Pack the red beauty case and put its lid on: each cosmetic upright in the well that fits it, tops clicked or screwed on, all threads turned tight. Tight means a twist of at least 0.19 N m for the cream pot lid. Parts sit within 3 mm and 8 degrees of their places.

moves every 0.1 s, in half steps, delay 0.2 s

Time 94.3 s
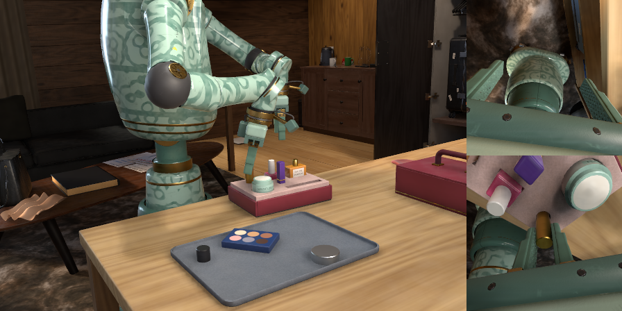C514 R501576530474597503488500401021e464515479 L530569608500600500503500400110e516513679

hold
R499514499500500500518
hold
hold
R500502500
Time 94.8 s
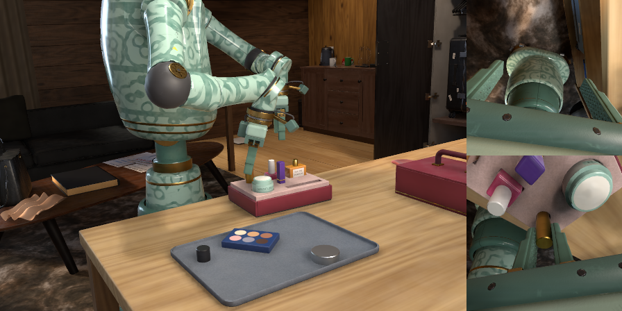C514 R501576530474597503489500401028e464515479 L530569608500600500503500400110e516513679

R500482500
R500452500e515472481
R494440481499498499500e506450465
R482450446499492496500e482422449
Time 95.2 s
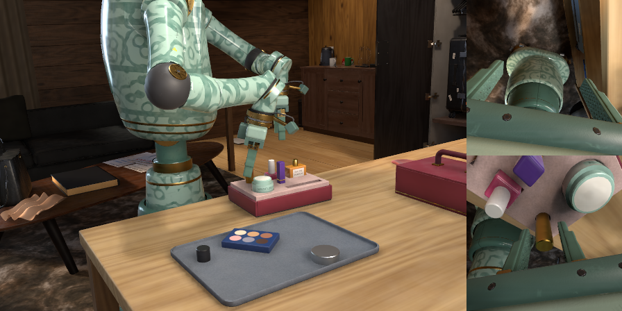C514 R501576530474597503489500401039e464515478 L530569608500600500503500400110e516513679

R472476420500486494500e458400444
R469504407499484493500
R473518415499484493500e480376456
R483518438500486494500e498398470
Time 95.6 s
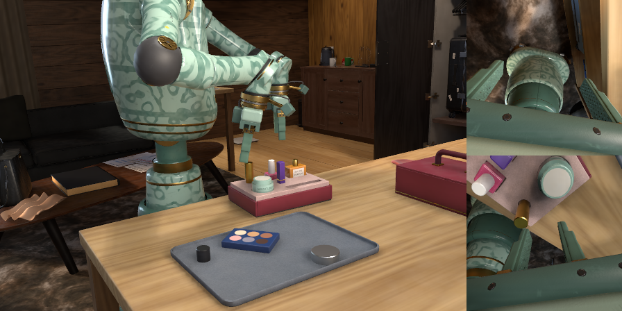C514 R498565520477597502494500400039e460500469 L531569608500600500503500400110e516513679

R490514453500488494500e485446489
R490514455499490496500e452496503
R485516449499492496500e417532518
R479520428499488493500e378560541
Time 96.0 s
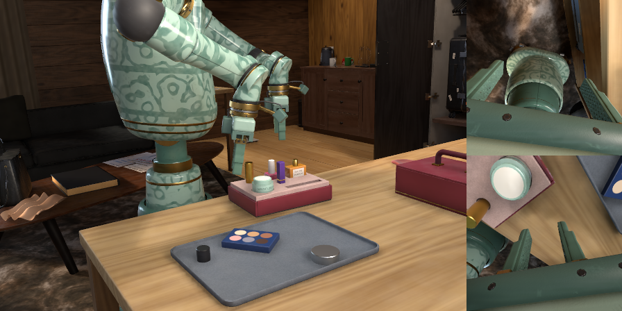C514 R494568505482598500505501400039e455482463 L531569608500600500503500400110e516513679

R470524406498484491500e370566559
R465528400498484491500e391560567
R465528400499482493500e420546560
R467528399501482492500e446528545
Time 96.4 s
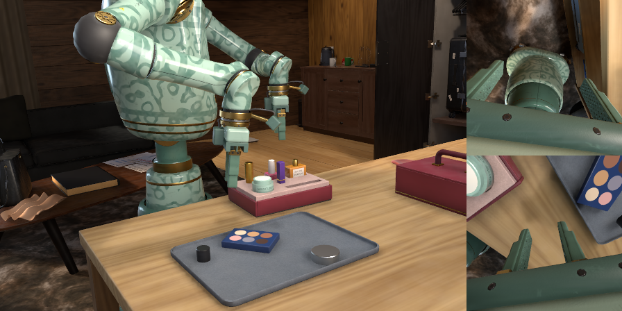C514 R490572489488599499514501401039e432492471 L530569608500600500503500400110e516513679

R468528400501482492500e467514529
R468530400501482492500e480510520
R470532406501484492500e491512514
R475540421501486492500
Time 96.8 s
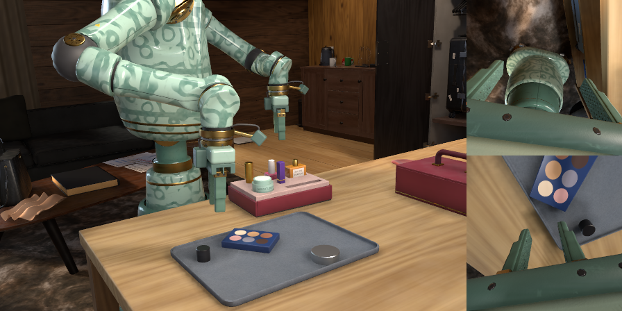C514 R482577467494600499527501404039e419500481 L531569608500600500503500400110e516513679

R482542444500490494500
R490528471500494497500
R498512494
hold
